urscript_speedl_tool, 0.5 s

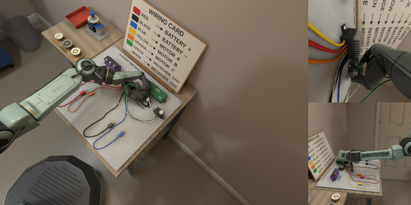R 28 683 351, 63 52 -57, 73 -15 67, 0, tips 18 43 127, 25 67 132, 8 54 76, -14 52 67. Base. Camera 717, 8 90 43, 100 -9 0

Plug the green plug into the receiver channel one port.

speedl(in_tool([-0.001, -0.001, 0.001, 0.00, 0.00, 0.00]), a=5)
rq_move(254)
set_thumb([0.000, 0.002, -0.001])
set_index([0.000, -0.003, -0.002])
set_middle([0.000, 0.001, -0.003])
set_ring([0.000, 0.001, -0.002])
set_base([0.000, 0.000, 0.000])
